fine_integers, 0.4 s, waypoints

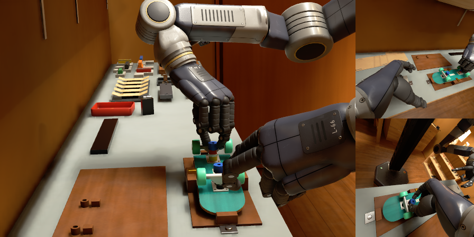R 500 -164 61, 0 0 -100, -82 57 0, 6, tips 15 32 125, 15 62 125, 6 44 74, -10 40 66, -21 39 60. L 411 154 121, 10 -70 -71, -99 -14 0, 92, tips 15 7 124, 24 -100 125, 7 -100 126, -10 -40 66, -22 -39 59. Base. Camera 466 702 331, 11 -96 -26, -99 -10 -3
50006,-16375,6138,14468,-27818,32,564,1529,3234,12478,1539,6226,12547,622,4370,7408,-1015,4023,6578,-2108,3895,5963,41130,15419,12053,18973,-16501,7861,9209,1485,685,12415,2407,-10047,12527,665,-10000,12551,-1012,-4010,6607,-2169,-3930,5915,0,0,0

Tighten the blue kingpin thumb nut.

50000,-16309,6106,10184,-29655,8,0,1613,4762,11948,1742,4950,12107,622,4373,7111,-1015,4023,6278,-2014,3896,5631,41100,15377,12081,18968,-16501,7868,9252,1499,716,12411,2399,-10077,12520,669,-10003,12552,-1017,-4002,6607,-2146,-3933,5920,-1,-7,2
